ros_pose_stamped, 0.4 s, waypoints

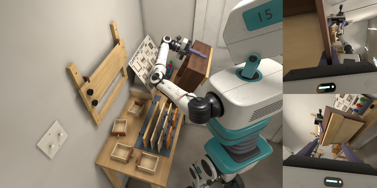R 370 -278 326, 25 96 -10, 13 -14 -98, 104. L 436 -60 358, -62 -70 -35, -23 -27 94, 12. Base. Camera -339 582 1040, 69 -18 -70, -36 -93 -11
right_pose: {position: {x: 0.3699, y: -0.2784, z: 0.3261}, orientation: {x: -0.742, y: 0.033, z: -0.141, w: 0.655}}
right_gripper: {position: 0.1040}
left_pose: {position: {x: 0.4362, y: -0.0596, z: 0.3582}, orientation: {x: 0.770, y: -0.290, z: -0.203, w: 0.531}}
left_gripper: {position: 0.0119}
base: {forward: 0.0000, left: 0.0000, turn_left: 0.000}

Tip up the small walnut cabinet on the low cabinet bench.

right_pose: {position: {x: 0.3689, y: -0.2781, z: 0.3258}, orientation: {x: -0.742, y: 0.033, z: -0.141, w: 0.655}}
left_pose: {position: {x: 0.4364, y: -0.0586, z: 0.4038}, orientation: {x: 0.777, y: -0.295, z: -0.196, w: 0.520}}
left_gripper: {position: 0.0000}
base: {forward: 0.0000, left: 0.0001, turn_left: 0.000}
